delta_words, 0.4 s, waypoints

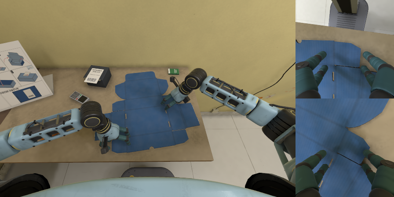R 128 572 362, -29 95 10, 80 18 57, 80, tips 19 -48 131, 19 48 131, -19 49 131, -19 -48 131. L -135 573 151, 22 97 -14, -97 19 -16, 80, tips 19 48 131, 19 -48 131, -19 -48 131, -19 47 131. Base. Head 0 56. Camera 600, 0 83 56, 100 0 0

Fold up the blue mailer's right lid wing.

R right 2 down 3 near 22 tipnear 1 cw 7 tipleft 1 open 1t500500500i500500500m500500501r500500500 L left 10 down 2 away 23 cw 7 tipright 1 open 1t500500499i500500500m500500499r500511499 B500500500
